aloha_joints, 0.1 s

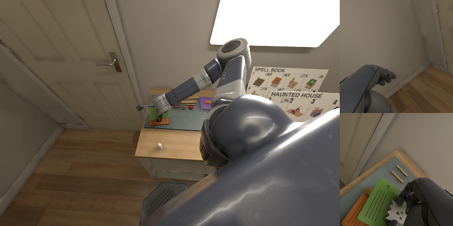R joints 56 97 -123 114 40 -66 113, 455 -292 71, 1 -1 -100, 83 -56 1, 16, tips 15 23 107, 18 63 108, 6 45 63, -10 43 55, -22 42 51. L joints 96 47 -24 136 68 -110 27, 310 392 299, 35 -11 -93, -84 -48 -25, 96, tips 15 12 123, 21 -106 124, 4 -106 125, -13 -107 122, -28 -104 102. Torso joints 572. Base. Head -41 52. Camera 89 -50 627, 46 -41 -79, -66 -75 0
[1.674, 0.814, -0.427, 2.379, 1.192, -1.922, 0.473, 1.00, 0.015, 0.012, 0.123, 0.021, -0.106, 0.124, 0.004, -0.106, 0.125, -0.013, -0.107, 0.122, -0.028, -0.104, 0.102, 0.971, 1.690, -2.153, 1.984, 0.705, -1.150, 1.980, 0.17, 0.015, 0.023, 0.107, 0.018, 0.063, 0.108, 0.006, 0.045, 0.063, -0.010, 0.043, 0.055, -0.022, 0.042, 0.051, 0.572, 0.000, 0.000, 0.000, -0.720, 0.902]

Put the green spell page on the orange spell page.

[1.674, 0.812, -0.427, 2.380, 1.192, -1.923, 0.472, 1.00, 0.015, 0.012, 0.123, 0.021, -0.106, 0.124, 0.004, -0.106, 0.125, -0.013, -0.107, 0.122, -0.028, -0.104, 0.102, 0.942, 1.685, -2.149, 1.992, 0.716, -1.167, 1.994, 0.01, 0.015, 0.026, 0.105, 0.020, 0.055, 0.104, 0.006, 0.045, 0.063, -0.010, 0.044, 0.055, -0.022, 0.041, 0.051, 0.573, 0.000, 0.000, 0.000, -0.719, 0.902]
